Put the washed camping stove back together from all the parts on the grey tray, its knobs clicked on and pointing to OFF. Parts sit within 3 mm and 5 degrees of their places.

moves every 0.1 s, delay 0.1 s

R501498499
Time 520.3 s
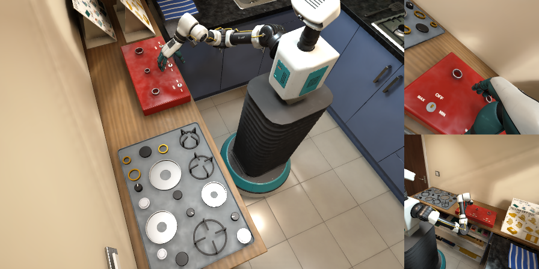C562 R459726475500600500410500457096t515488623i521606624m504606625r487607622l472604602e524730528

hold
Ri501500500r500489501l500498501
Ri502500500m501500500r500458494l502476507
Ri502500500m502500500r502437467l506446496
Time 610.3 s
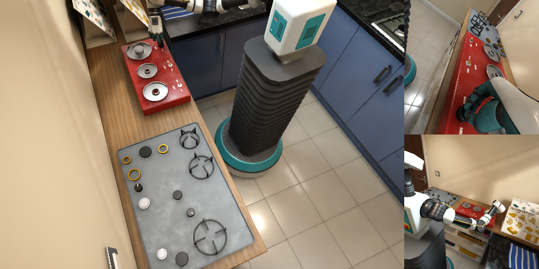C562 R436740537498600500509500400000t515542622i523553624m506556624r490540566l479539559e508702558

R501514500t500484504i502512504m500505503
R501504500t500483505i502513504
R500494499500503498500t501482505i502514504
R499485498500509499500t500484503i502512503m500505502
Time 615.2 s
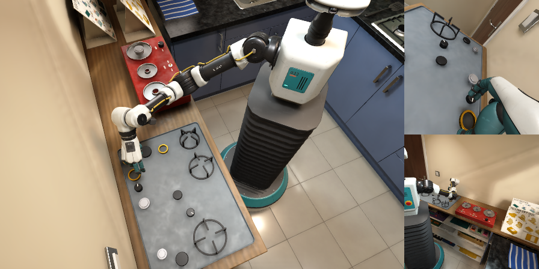C562 R429740348500600500513500401065t515506624i524587625m506587625r490540566l479539559e480705426

R483515491500519501500
R485515491500517501500
R487515492500515501500
R491515495500510501500
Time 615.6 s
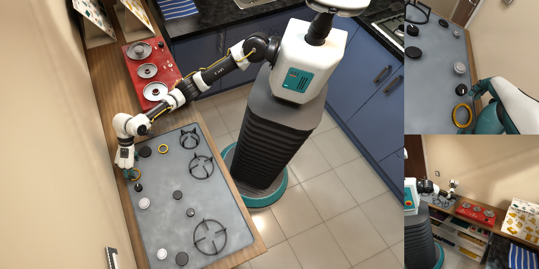C562 R422747344501600500485500401065t515506624i524587625m506587625r490540566l479539559e483708419

R495513497500506501500
R499507499
hold
hold
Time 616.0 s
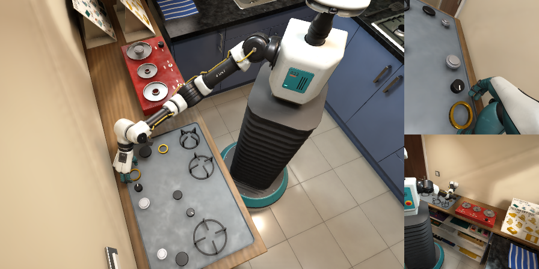C562 R419753342500600500475500403065t515506624i524587625m506587625r490540566l479539559e485710415

R502498501
R502499501500501500500
R502505501
R502510501
R502513501
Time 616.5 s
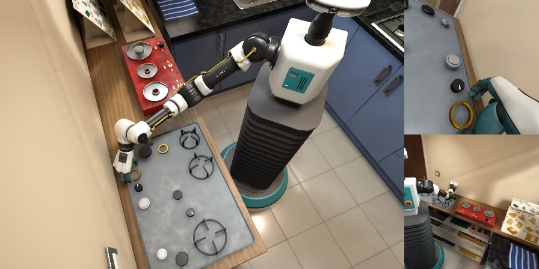C562 R419754342500600500474500403065t515506624i524587625m506587625r490540566l479539559e485710415

R502511500
R502508501
R501505501
hold
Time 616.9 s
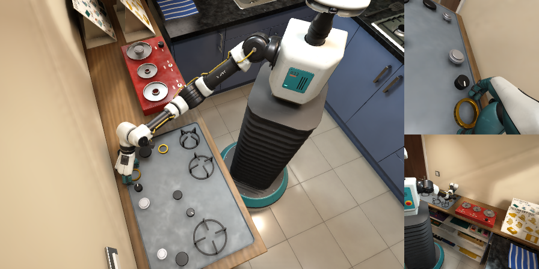C562 R419760342500600500475500403065t515506624i524587625m506587625r490540566l479539559e486711414

R502499500
hold
Rt500507500i500495500m500495500
hold
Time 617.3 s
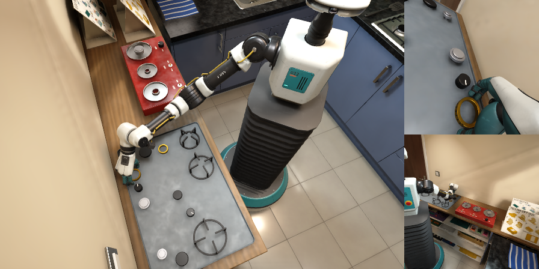C562 R419761342500600500474500403065t515507624i524587625m506587625r490540566l479539559e487711414

Rt500506500i500495500m500495500
Rt500505500i500495500m500495500
Rt500499500i500495500m500495500
Ri499500500m500495500
Rt500506500i499498500m500498500
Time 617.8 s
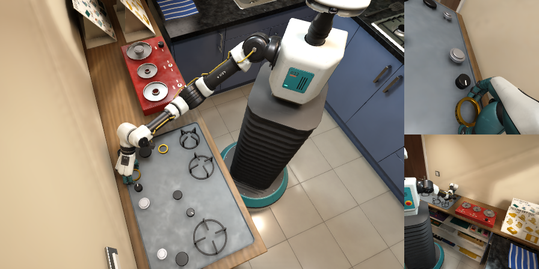C562 R419761342500600500475500403053t515513624i524580626m506581625r490540566l479539559e487711414

Rt501515499i499496499m500497499r500500497l500500498
Rt501520498i500492499m500494499l501500497
Rr500500497
Ri499489499m500491498r500500497l501501497
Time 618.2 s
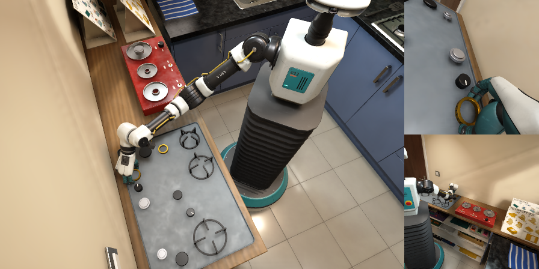C562 R419761342500600500475500403050t515515624i524580625m506581625r490540563l479539557e487711414

Rr500500497
Rt501517497r500500497l500500498
Ri499490499r500500497l500500498
hold
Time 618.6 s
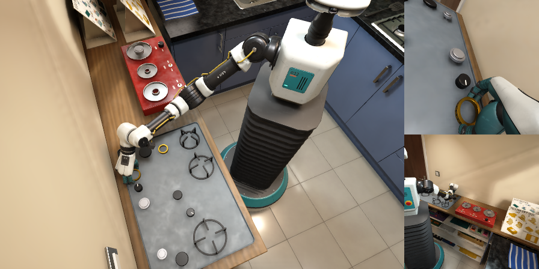C562 R419761342500600500475500403050t515515624i524580625m506580625r490540560l479540554e487711414

R501492501r500501498l500501498
R501481501500501500500
R499467503500505500500
R496455506500511500500r499501499l500501499
